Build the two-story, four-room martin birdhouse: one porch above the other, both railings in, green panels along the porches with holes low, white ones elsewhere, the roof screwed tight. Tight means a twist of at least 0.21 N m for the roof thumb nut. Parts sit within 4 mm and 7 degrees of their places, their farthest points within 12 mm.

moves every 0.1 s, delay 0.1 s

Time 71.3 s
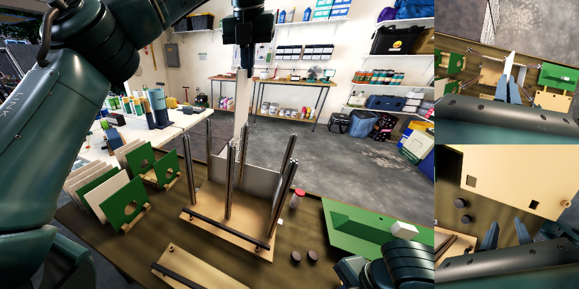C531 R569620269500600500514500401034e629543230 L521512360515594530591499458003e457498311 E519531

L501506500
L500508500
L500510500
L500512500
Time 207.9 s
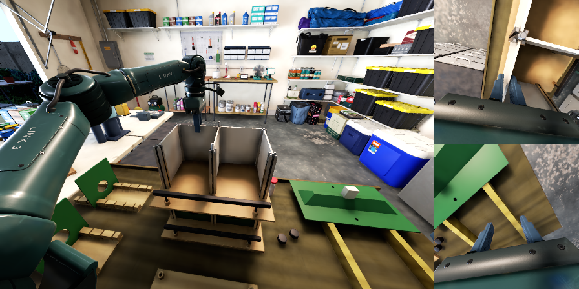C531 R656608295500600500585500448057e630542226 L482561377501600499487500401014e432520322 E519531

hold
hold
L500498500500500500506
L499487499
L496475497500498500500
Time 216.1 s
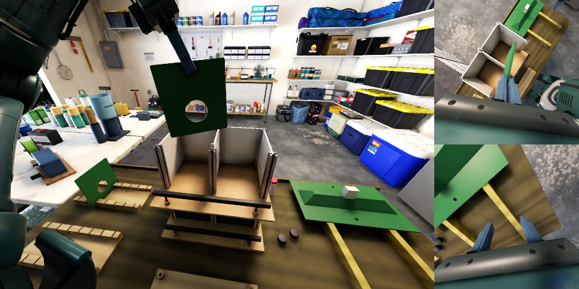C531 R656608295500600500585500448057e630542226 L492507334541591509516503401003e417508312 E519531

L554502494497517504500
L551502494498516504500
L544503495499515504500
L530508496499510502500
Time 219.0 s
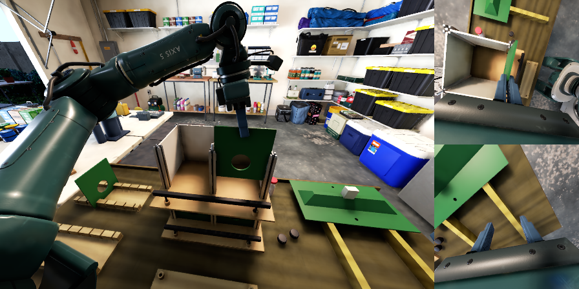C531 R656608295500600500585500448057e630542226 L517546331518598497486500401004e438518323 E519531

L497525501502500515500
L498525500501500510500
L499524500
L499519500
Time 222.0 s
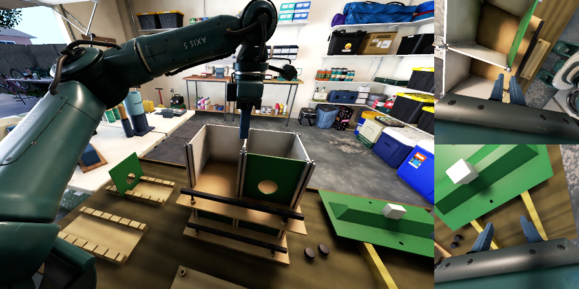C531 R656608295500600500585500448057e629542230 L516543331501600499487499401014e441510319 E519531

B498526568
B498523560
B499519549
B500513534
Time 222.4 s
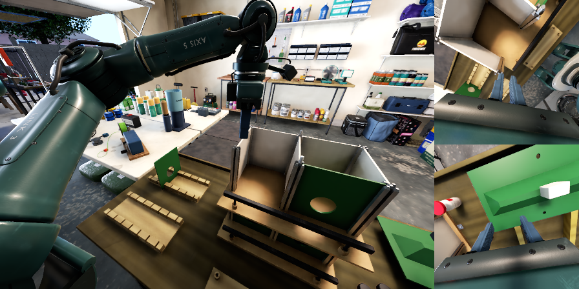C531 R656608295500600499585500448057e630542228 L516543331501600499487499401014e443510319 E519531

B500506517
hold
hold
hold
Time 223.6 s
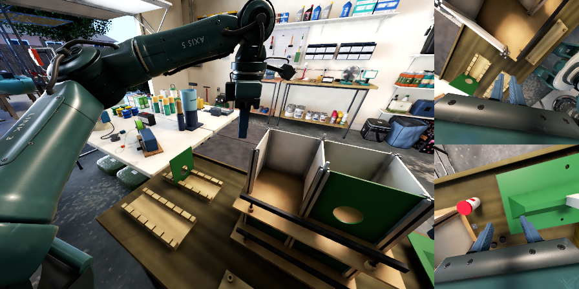C531 R653608302500600500588500452057e630542232 L512543332501600499491499400014e441510317 E517531

E390515
E386515
E403513
E436508
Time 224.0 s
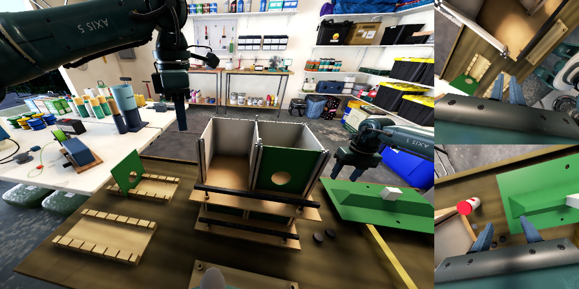C534 R606607360500600500600500494057e616541287 L466542328501600500534499406014e408508285 E492534

hold
hold
hold
hold
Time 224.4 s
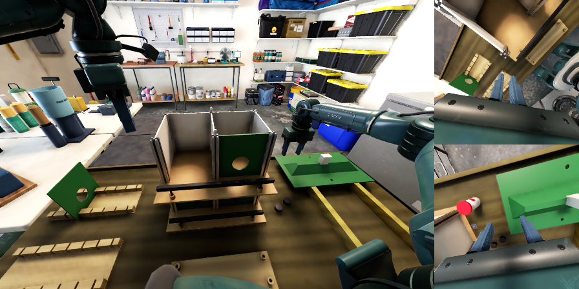C536 R583606376500600500600500510057e604540306 L450541321501600500549499413014e400508269 E482535

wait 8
R501500500
hold
hold
hold
L491506502501496498506
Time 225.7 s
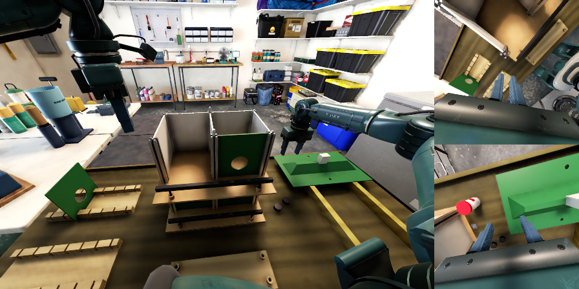C536 R583606376500600500599500510057e604540306 L450541321501600500549499413014e399508269 E482535

L481512504502492497500
L469518506504488495500
R499499500 L462522507505485493500
L458525508505484493500
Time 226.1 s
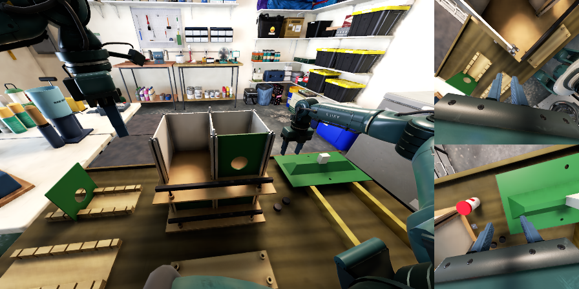C536 R583606376500600500599500510057e604540306 L441547323506600505560500420020e389514263 E482535

L458525509506483494500
L459524509507483494500
L458524509507483494500
L457524509507484495500
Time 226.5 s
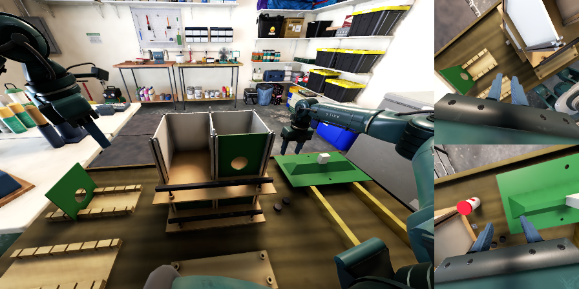C536 R583606376500600500599500510057e604540306 L423557327513598516578499437020e378523254 E482535

L457524509507484496500
L457524509508483496500e485514476
L457524509508483496500
L456524509508483497500
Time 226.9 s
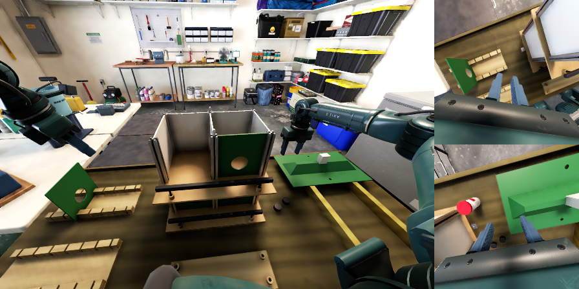C536 R583606376500600500599500510057e604540306 L405567331515594529591499458020e372529244 E482535

L456524510508483498500
L456524510509483498500
L456524509509484498500
L455524509509484499500
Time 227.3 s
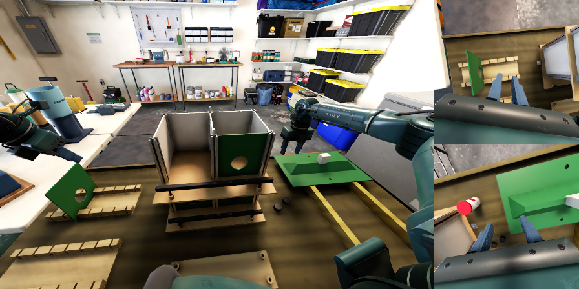C536 R583606376500600500599500510057e604540306 L386578335509590543598499481020e368536237 E482535

L455523509509483500500
L457523508509484500500
L462522507508486500500
L475523504505491501500
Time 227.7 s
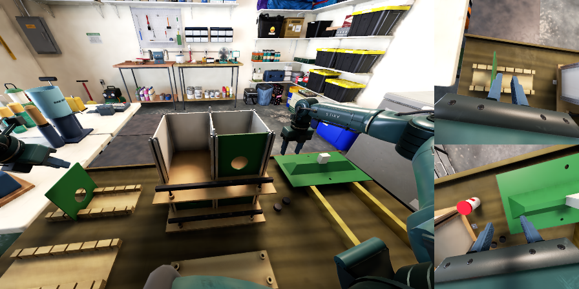C536 R583606376500600500599500510057e604540306 L368588339499583555600499504020e367541233 E482535

L490521502502496501500e500504499
L498514501e500501500
Le501498501
hold
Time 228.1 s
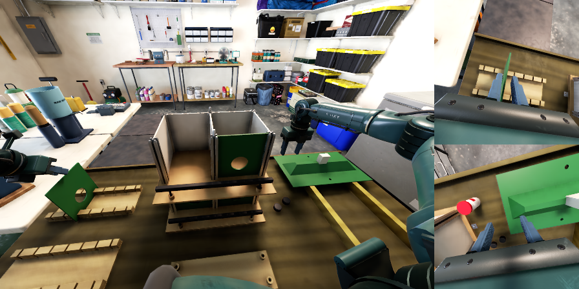C536 R583607376500600500599500510057e604541306 L363595340495582557599499510020e367543233 E482535

hold
hold
L500508499
L500517499500500500496
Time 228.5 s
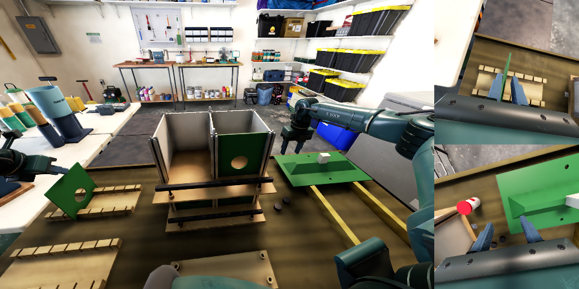C536 R583606376500600500599500510057e604540306 L363594340495582558599499510020e367542233 E482535

L502521500
L504518501
L503511500
hold
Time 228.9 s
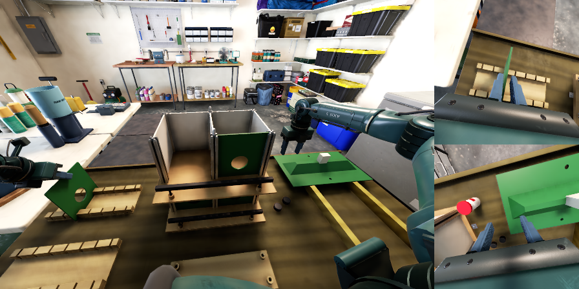C536 R583606376500600500599500510057e604540306 L364602340495582557599499510016e367544234 E482535

hold
L500499500500500500484
hold
hold
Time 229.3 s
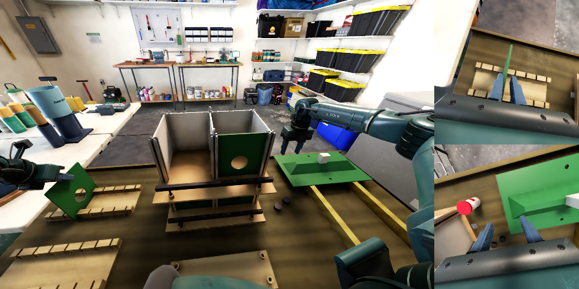C536 R583606376500600500599500510057e604540306 L364602340495582557599499510009e367544234 E482535

L500500500
hold
hold
L500492500
L500483500
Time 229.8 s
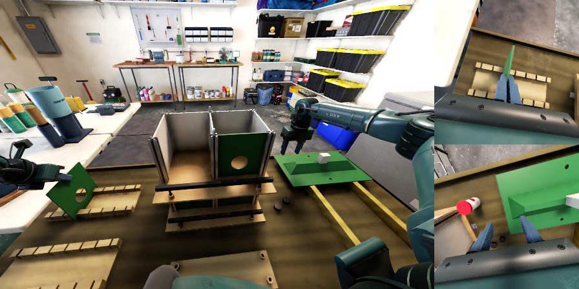C536 R583606376500600500599500510057e604540306 L364602340495582557599499510003e367544234 E482535

L501470500
L505463499500501500500
L515456500500505500500
L525454500500510500500
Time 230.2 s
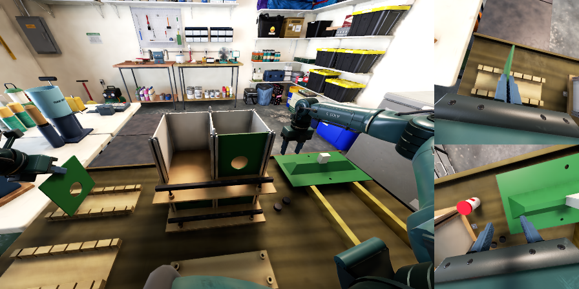C536 R583606376500600500599500510057e604540306 L366589339495582558600499509003e367540233 E482535

L533455500500513500500
L538458499500515500500
L539458499500515500500
L539458499500515500500e504483508
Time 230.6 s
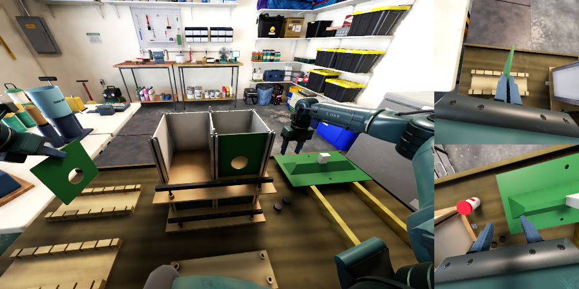C536 R583606376500600500599500510057e604540306 L380571339506582557599500490003e367535234 E482535

L539458499500515499500
L539459498500515499500
L538459498500515500500
L538458498500515500500
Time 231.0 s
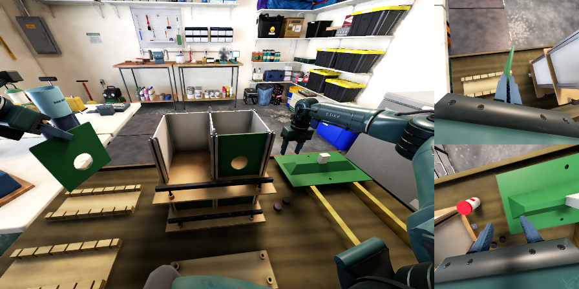C536 R583606376500600500599500510057e604540306 L396554338519582555595499468003e370529238 E482535

L539458499500515500500
L539458498500515500500
L539459498500515500500
L538459498500515500500
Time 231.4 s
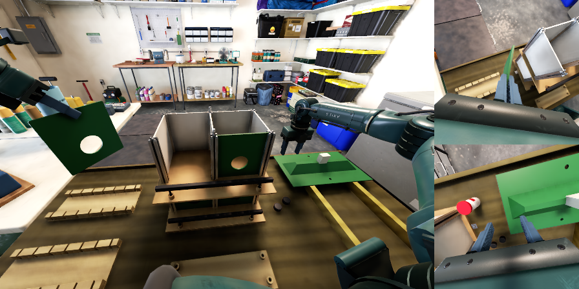C536 R583606376500600500599500510057e604540306 L413536337530582549586499448003e375521246 E482535

L538458498500515500500
L539459498500516500500e521477519
L542463497500517500500
L544468497500517500500
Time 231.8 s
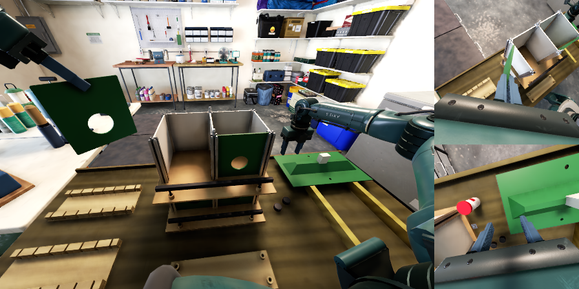C536 R583606376500600500599500510057e604540306 L429519336541582541571499430003e384512255 E482535

L546476497500518500500
L547483497500519499500
L548489496500519499500
L547493496500519500500
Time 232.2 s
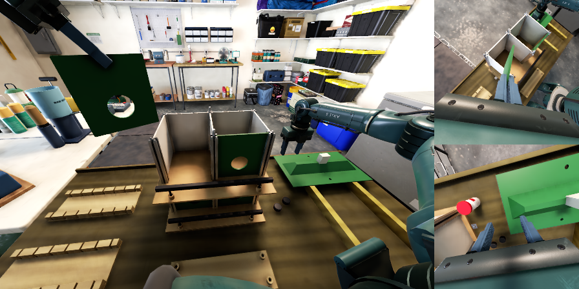C536 R583606376500600500599500510057e604540306 L448509334550582528550499413003e395508265 E482535

L547495496500519500500
L547495496500519500500
L545495496500518500500
L541497496500516500500
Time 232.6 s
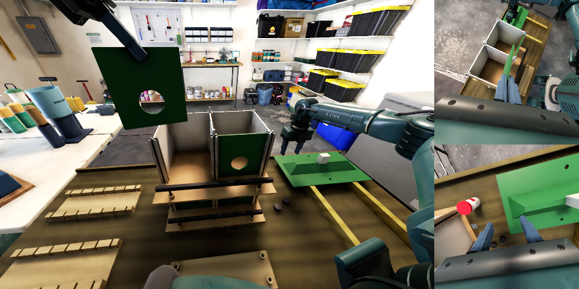C536 R583606376500600500599500510057e604540306 L468507332556582513524499403003e408505273 E482535

L529503498501511499500
L515509499501506499500
L504508500
L500503500500501500500
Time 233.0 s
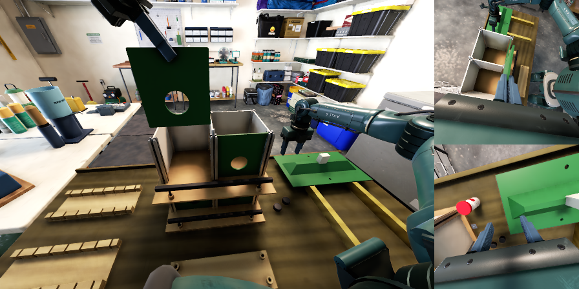C536 R583606376500600500599500510057e604540306 L479509331558582506510500401003e413507276 E482535

hold
hold
L500502499
L500505499499500500500
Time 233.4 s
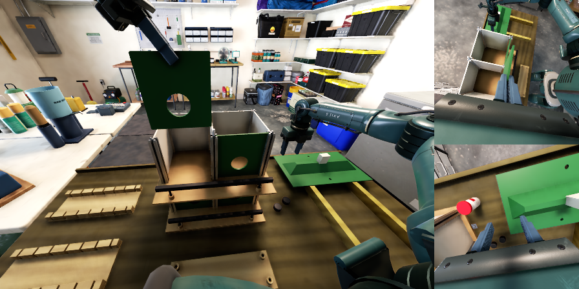C536 R583606376500600500599500510057e604540306 L479509331558582505510500400003e412507276 E482535

L500508499
L500511500
L499512500
L499513500
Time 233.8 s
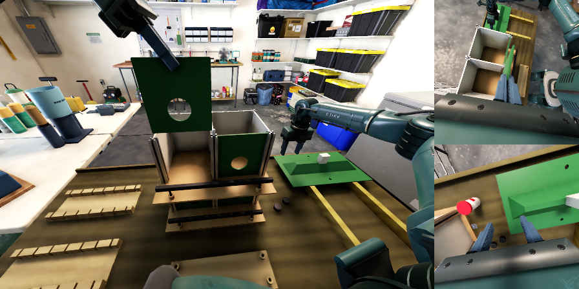C536 R583606376500600500599500510057e604540306 L479513331558582505510499400003e410509277 E482535

L500513500e493504498
L500512500
L500507500
hold
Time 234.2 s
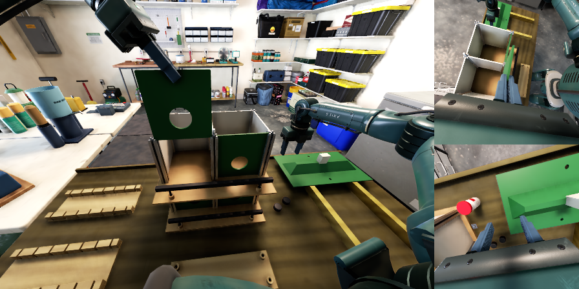C536 R583606376500600500599500510057e604540306 L479518331558582505510499400003e408511276 E482535

hold
hold
L500511500500500500506
L500524500
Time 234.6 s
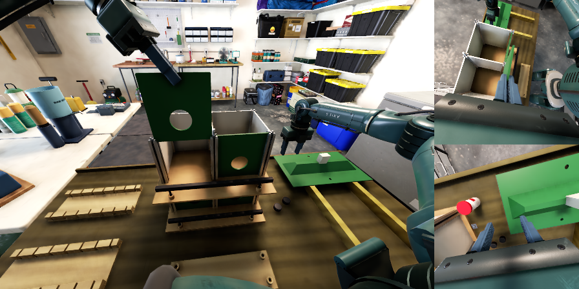C536 R583606376500600500599500510057e604540306 L479520331557582505510499400003e407512276 E482535

L499536500
L499539500500500501500
L499533500499500506500
L499524500499500511500
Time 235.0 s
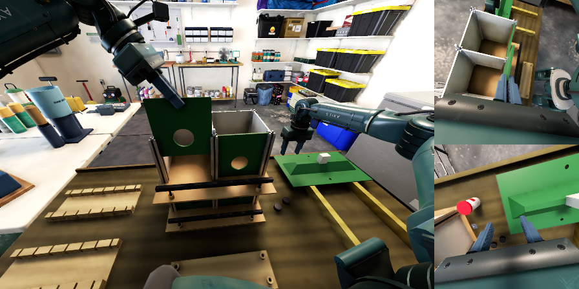C536 R583606376500600500599500510057e604540306 L479535331555583505510499401004e403519277 E482535

L498519499499500516500
L497518499498500519500
L497516500498500520500
L497517500498500520500
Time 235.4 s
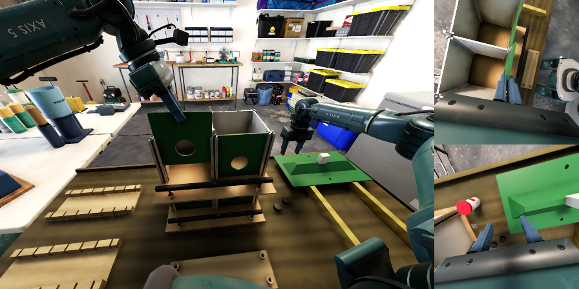C536 R583606376500600500599500510057e604540306 L478542331534594503510499400004e409515279 E482535

L497517500498500519500
L497516500498500519500
L498515500498500517500
L498516500499500515500
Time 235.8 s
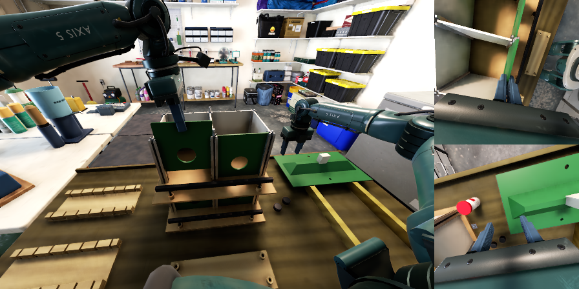C536 R583606376500600500599500510057e604540306 L477549331509600500510499401004e419511281 E482535

L498520500499500509500
L499522500
L500519499500500501500
L500512500500500501510
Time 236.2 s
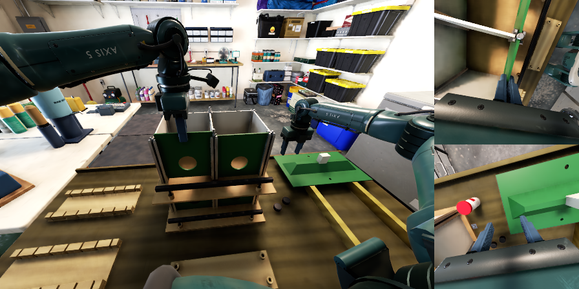C536 R583606376500600500599500510057e604540306 L477557331501600500510499401003e420514283 E482535

L500506500
hold
hold
hold
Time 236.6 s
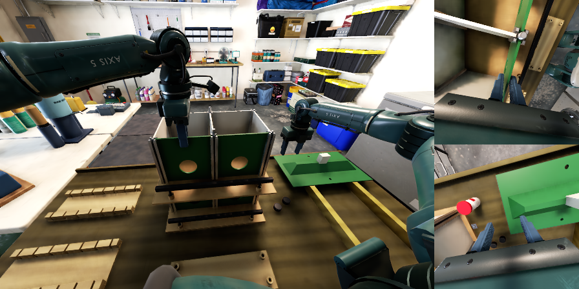C536 R583606376500600500599500510057e604540306 L477559331501600499510499401014e420514283 E482535

hold
hold
R511499501501500500500
R523498503503500500500
R537497505505500501500
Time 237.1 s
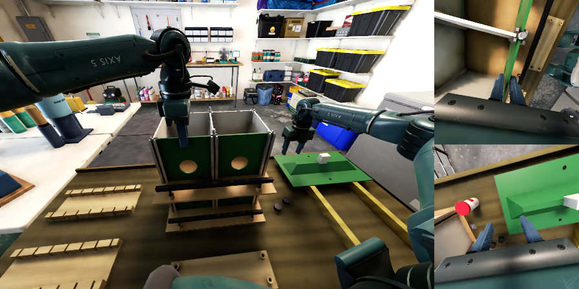C536 R587606377500600502599500510057e606540304 L477559331501600499510499401014e420514283 E482535

R546496506506500501500
R552496506506500501500
R552496506506500500500
R551496506506500500500
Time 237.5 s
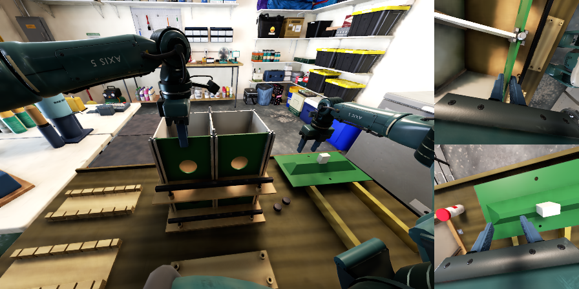C536 R608604379499599510599500510057e611541299 L477559331501600499510499401014e420514283 E482535

R550495507506500500500
R545496506506501500500
R537498505505500500500
R523506503503500500500
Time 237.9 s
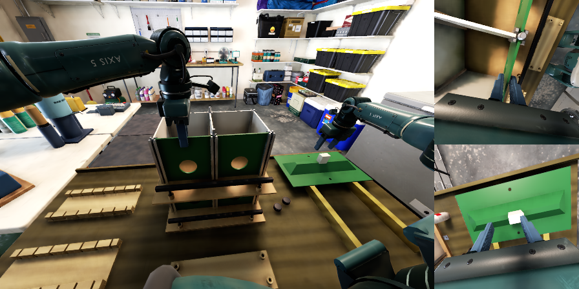C536 R627602381498598518600500510057e611543298 L477559331500600499510499401014e420514283 E482535

R510511502
R503510501
hold
hold
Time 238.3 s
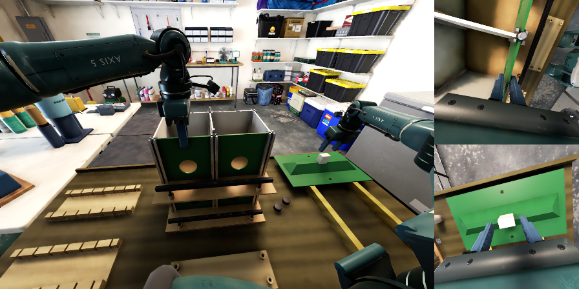C536 R629606382498598519600500510057e611544299 L477559331500600499510499401014e420514283 E482535

hold
R499508500
R498517499501500500500
R498521500 L500500500
R500521500
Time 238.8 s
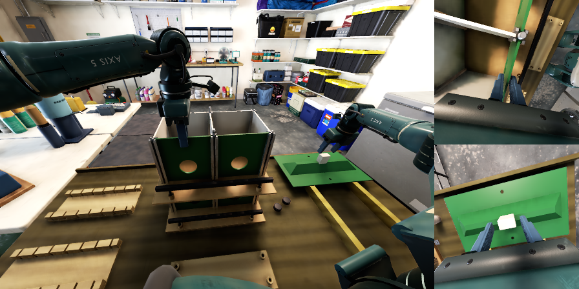C536 R629610381499598520600500510057e611546299 L477559331501600499510499401014e420514283 E482535

R500519500
R500516500
R500510500
hold
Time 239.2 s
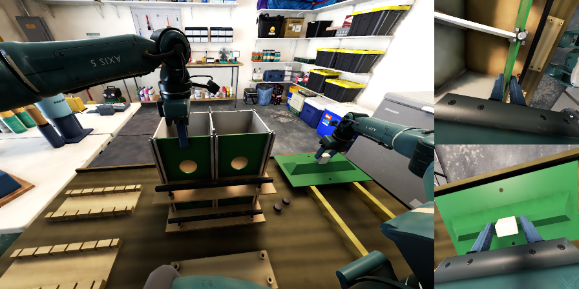C536 R629617382499598520600500510057e610548300 L477559331500600499510499401014e420514283 E482535

hold
R500499500500500500460
R500499500500500500460
R500500500500500500460
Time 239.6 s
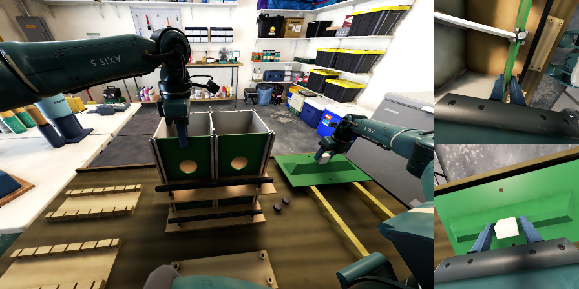C536 R629618382498598520600500510047e610548300 L477559331500600499510499401014e420514283 E482535

R500500500500500500460
R500500500500500500460
hold
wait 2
R500494500 L499488500
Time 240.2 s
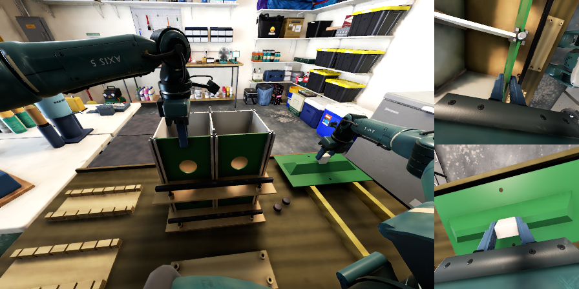C536 R629618382498598520600500510040e610548300 L477559331500600499510499401014e420514283 E482535

R500487500e501491499 L497476499500499500500e502486494
R499473500 L487472497500495500500
R497461499 L474477494500492500500
R489453497 L460486492500488500500
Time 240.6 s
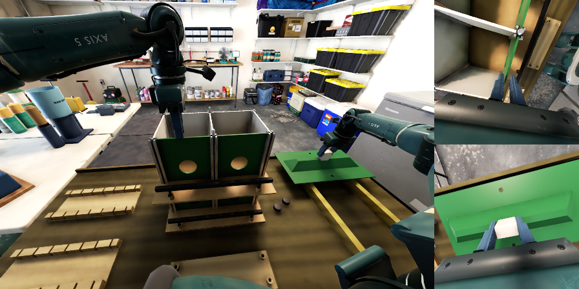C536 R628608381498598520600500510040e611544299 L472549330500600499516499401014e417509280 E482535

R481449496 L451495490500486500500
R476448495 L447501489500484500500
R474449494 L447502489500484500500
R473450495 L448502490500484500500
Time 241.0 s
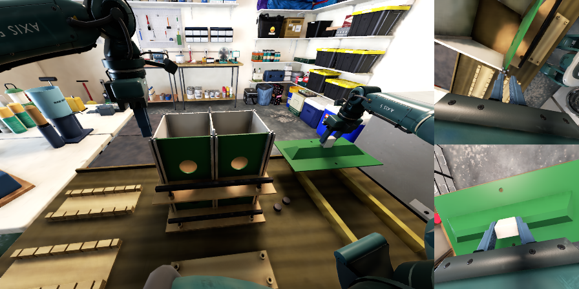C536 R619587380499598520600499510040e614538294 L451548326501600500537500407014e401510271 E482535

R474450495 L448501490500485500500
R474450495 L448501489500485500500e471503474
R474450494 L448501489500484500500e474503474
R473450494 L448501489500484500500e476504474
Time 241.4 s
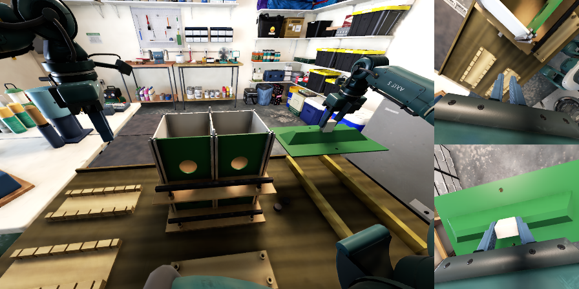C536 R608566377498598520600500510040e613533295 L429549322501600500557500418014e388512260 E482535

R473450494 L448501490500484501500
R473450495 L449502490500485501500
R473450495 L452502490499486500500
R469454493e485476508 L463501492499489500500
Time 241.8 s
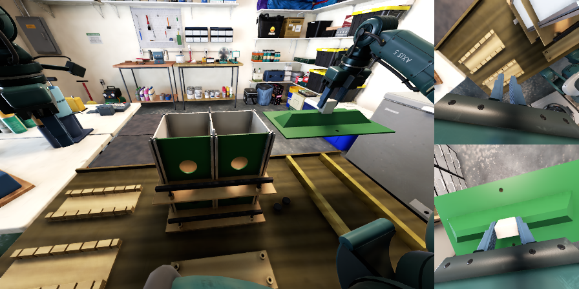C536 R597545375498598520600500510040e608526299 L408549318501600500574499433014e380515251 E482535

R463460492 L475500495500492500500
R456470490 L488500498
R450480489 L496500499
R447489489
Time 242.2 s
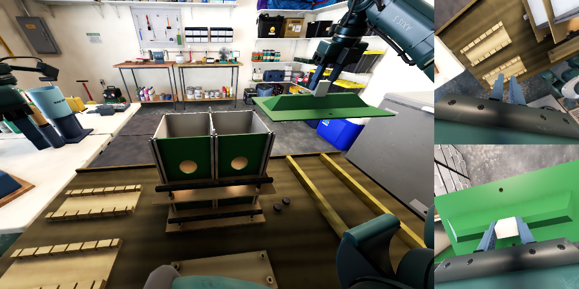C536 R579532372498598520600500510040e603518302 L401550317501600500579499438014e378516248 E482535

R445493489e486488506
R445494488e484484505
R445493487e482484506
R445495487e480487509
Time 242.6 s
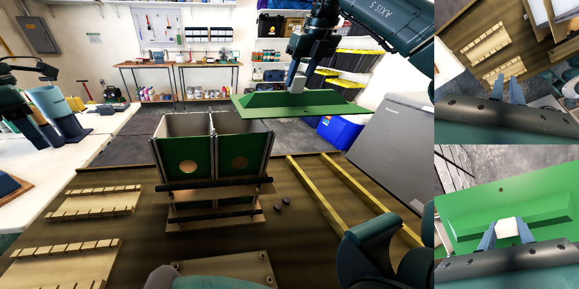C536 R556529367498598520600500510040e596512304 L401549316501600500579499438014e378516248 E482535

R444497488e477489511
R444499488e474489511
R445499488
R445499488
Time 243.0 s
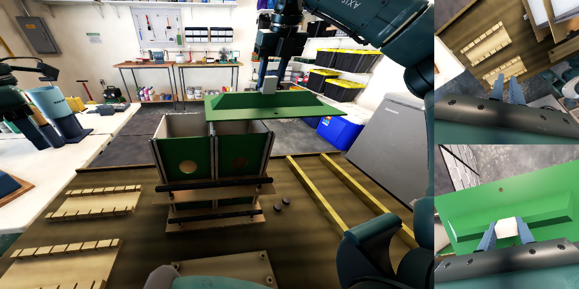C536 R533529362499598520600500510040e585508309 L401550316501600500579499438014e378516248 E482535

R445499488
R445500488
R446500488
R449500489
